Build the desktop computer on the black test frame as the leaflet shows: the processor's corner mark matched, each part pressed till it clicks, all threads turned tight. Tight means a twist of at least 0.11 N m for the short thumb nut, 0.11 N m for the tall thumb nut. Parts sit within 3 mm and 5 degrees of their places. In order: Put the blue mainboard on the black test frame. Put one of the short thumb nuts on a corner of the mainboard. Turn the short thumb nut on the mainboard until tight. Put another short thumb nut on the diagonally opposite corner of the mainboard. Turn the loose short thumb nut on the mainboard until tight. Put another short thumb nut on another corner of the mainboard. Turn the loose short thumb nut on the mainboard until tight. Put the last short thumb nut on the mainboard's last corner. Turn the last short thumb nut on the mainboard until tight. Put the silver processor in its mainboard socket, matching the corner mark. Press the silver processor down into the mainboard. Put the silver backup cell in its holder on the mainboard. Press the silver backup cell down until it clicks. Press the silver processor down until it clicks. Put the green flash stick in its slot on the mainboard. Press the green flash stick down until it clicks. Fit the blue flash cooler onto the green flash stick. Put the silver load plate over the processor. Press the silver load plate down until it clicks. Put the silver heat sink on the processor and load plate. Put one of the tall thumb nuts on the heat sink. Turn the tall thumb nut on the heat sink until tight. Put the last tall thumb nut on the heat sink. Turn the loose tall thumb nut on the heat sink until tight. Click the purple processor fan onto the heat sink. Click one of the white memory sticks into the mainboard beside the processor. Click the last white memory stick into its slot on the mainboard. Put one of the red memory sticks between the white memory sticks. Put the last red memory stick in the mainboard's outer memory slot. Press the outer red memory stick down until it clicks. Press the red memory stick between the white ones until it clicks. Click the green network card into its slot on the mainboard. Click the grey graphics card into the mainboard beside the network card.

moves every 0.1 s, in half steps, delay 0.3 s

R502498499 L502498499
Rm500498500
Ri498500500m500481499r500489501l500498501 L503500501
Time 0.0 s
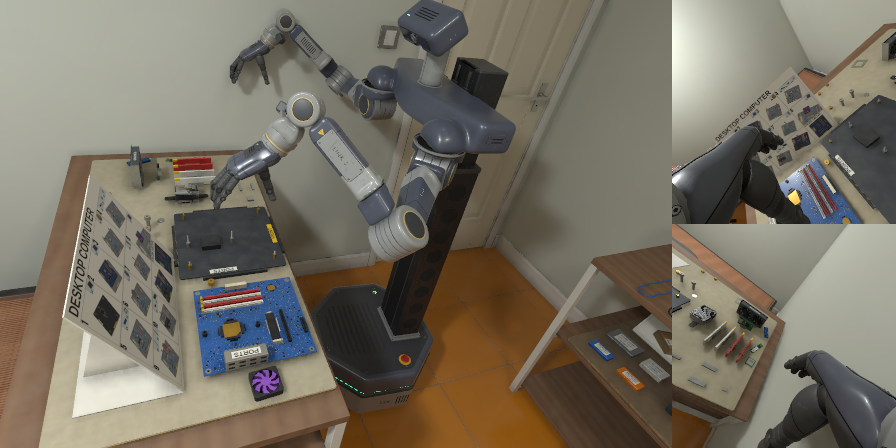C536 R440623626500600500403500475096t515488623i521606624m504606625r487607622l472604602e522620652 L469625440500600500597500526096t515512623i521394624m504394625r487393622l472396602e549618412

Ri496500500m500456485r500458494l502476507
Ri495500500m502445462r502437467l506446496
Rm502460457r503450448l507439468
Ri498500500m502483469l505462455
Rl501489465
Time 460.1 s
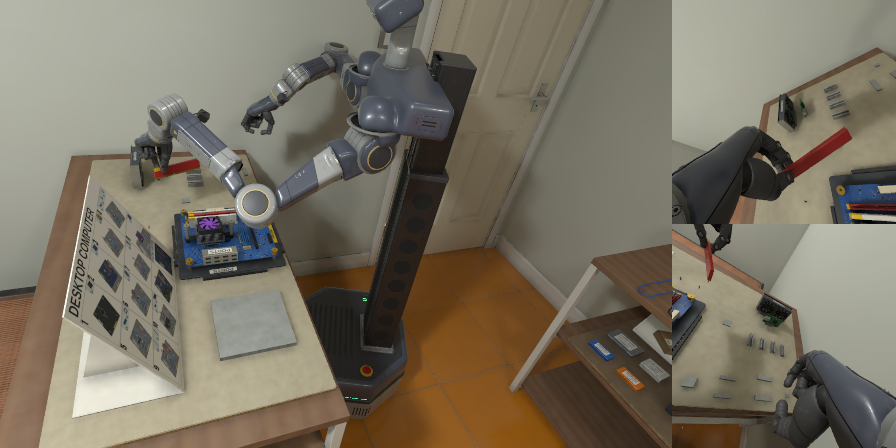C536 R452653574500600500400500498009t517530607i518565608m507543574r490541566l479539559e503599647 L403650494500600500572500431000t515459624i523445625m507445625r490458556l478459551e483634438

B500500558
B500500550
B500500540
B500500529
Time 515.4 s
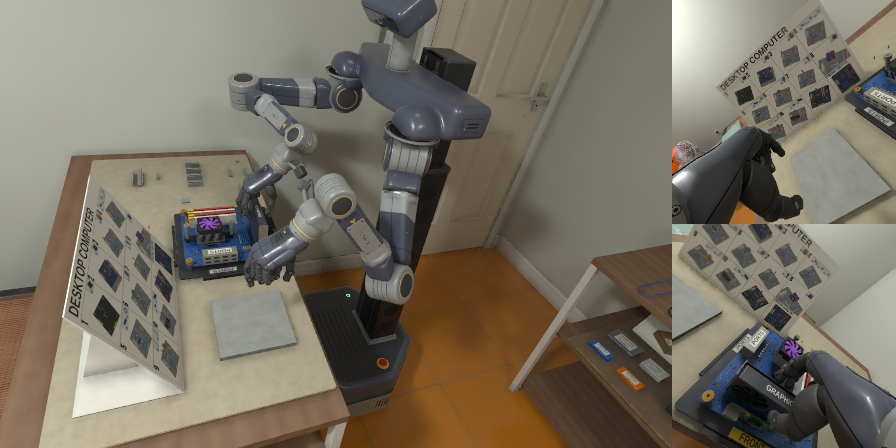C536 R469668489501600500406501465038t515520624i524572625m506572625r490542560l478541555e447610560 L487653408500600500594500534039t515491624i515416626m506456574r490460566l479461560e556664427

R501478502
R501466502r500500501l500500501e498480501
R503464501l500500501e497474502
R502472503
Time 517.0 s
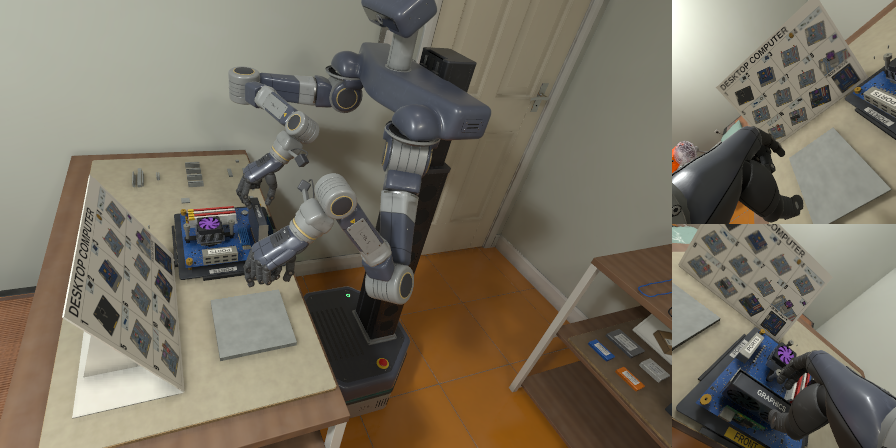C536 R469659489501600500406501465036t515521624i524573625m506572625r490540566l479539560e447605560 L487653408500600500594500534039t515491624i515416626m506456574r490460566l479461560e556664427

R474450553e496472568
R457470584
R450490603
R449504605e524516649
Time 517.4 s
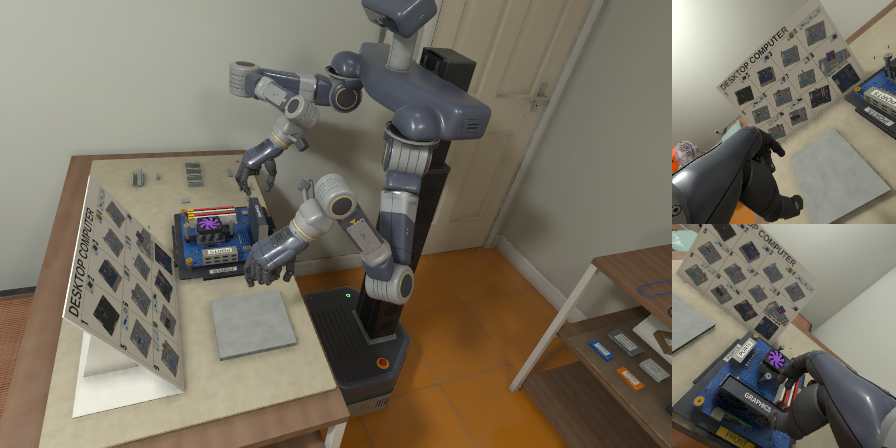C536 R466648494501600501406501465036t515521624i524573625m506572625r490540566l479539560e446600568 L487653408499600500594500534039t515491624i515416626m506456574r490460566l479461560e556664427

R447510606e545514653
R447510606e563518651
R447508606e582526640
R447506606e597522626
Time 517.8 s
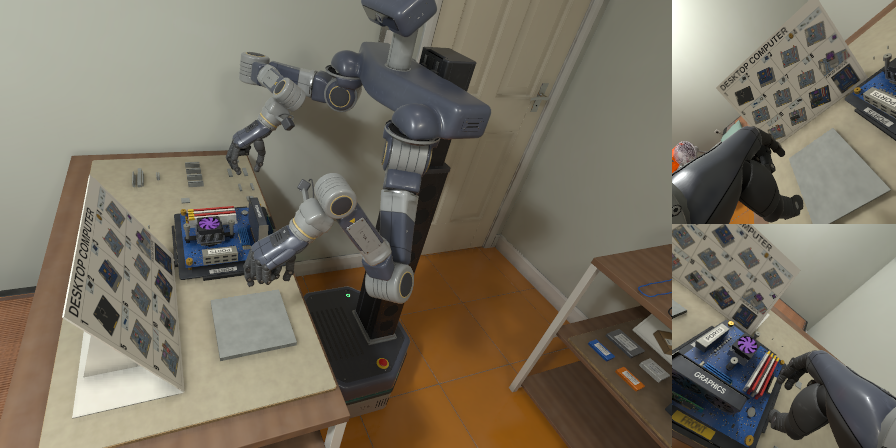C536 R455648517501600500406501465036t515521624i524573625m506572625r490540566l479539560e452602600 L487653409500600500594500534039t515491624i515416626m506456574r490460566l479461560e556664427

R447508606e606522611
R447510606e611522595
R447510606e607522573
R446508605501502502500e598520555
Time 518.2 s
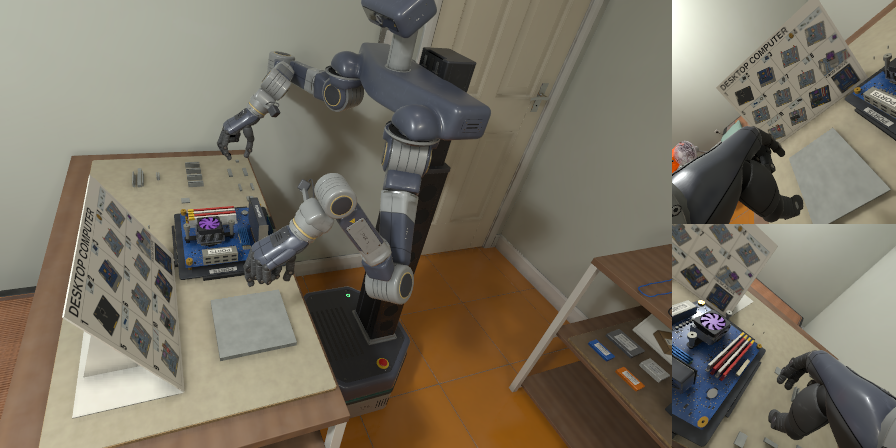C536 R443650540501600500406501465036t515521624i524573625m506572625r490540566l479539560e474607628 L487653409500600500594500534039t515491624i515416626m506456574r490460566l479461560e556664427

R450508600e584516538
R456508590e565512526
R467504566e543506516
R480500540
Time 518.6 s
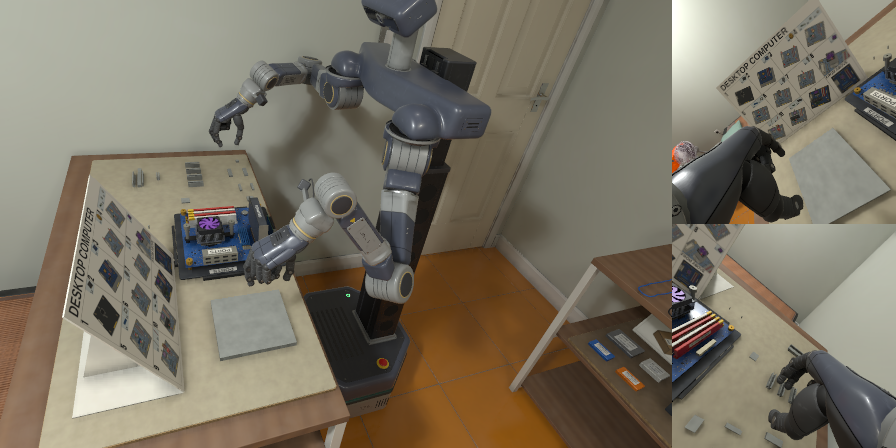C536 R432652563500600500406500466036t515521624i524573625m506572625r490540566l479539560e496611640 L487653409500600500594500534039t515491624i515416626m506456574r490460566l479461560e556664427

R492500519
hold
hold
R502498499498500501500
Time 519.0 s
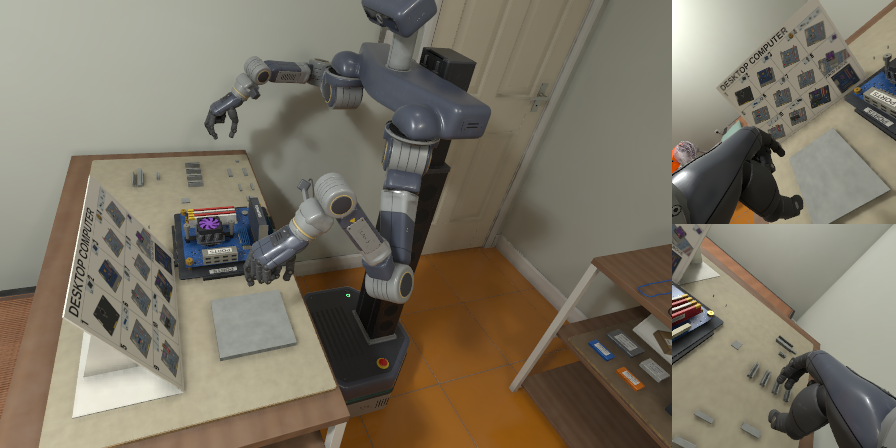C536 R427653573500600500406501466036t515521624i524573625m506572625r490540566l479539560e502612642 L487653409500600500594500534039t515491624i515416626m506456574r490460566l479461560e556664427

hold
hold
R503500501
hold
hold
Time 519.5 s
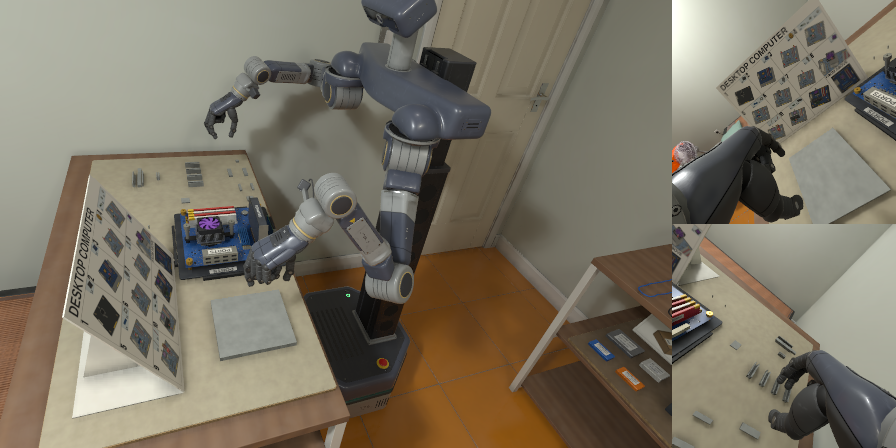C536 R427653573500600500406500466036t515521624i524573625m506572625r490540566l479539560e502613642 L487653409500600500594500534039t515491624i515416626m506456574r490460566l479461560e556664427

hold
hold
hold
R503498498
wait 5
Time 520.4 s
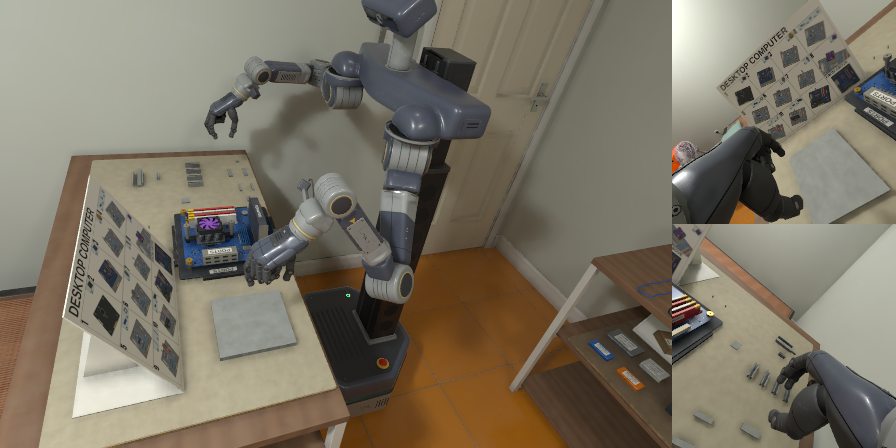C536 R427653573500600500406500466036t515521624i524573625m506572625r490540566l479539560e502613642 L487653409500600500594500534039t515491624i515416626m506456574r490460566l479461560e556664427

hold
hold
hold
hold
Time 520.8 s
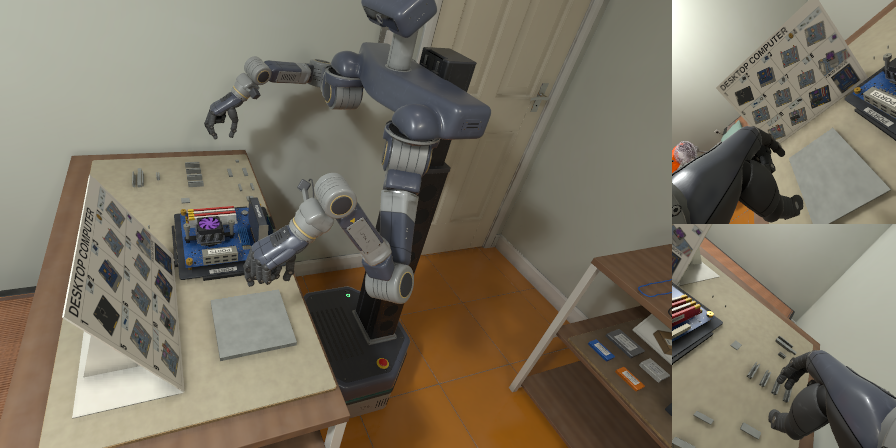C536 R427653573500600500406500466036t515521624i524573625m506572625r490540566l479539560e502613642 L487653409500600500594500534039t515491624i515416626m506456574r490460566l479461560e556664427

hold
hold
hold
hold
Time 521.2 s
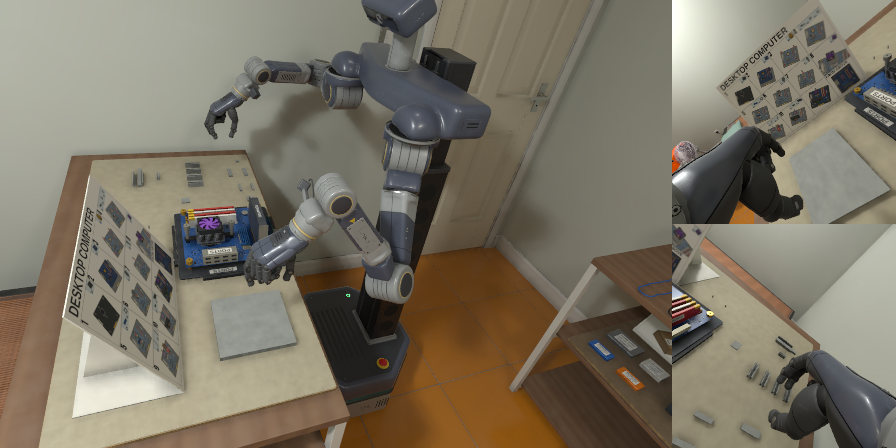C536 R427653573500600500406500466036t515521624i524573625m506572625r490540566l479539560e502613642 L487653409500600500594500534039t515491624i515416626m506456574r490460566l479461560e556664427

done
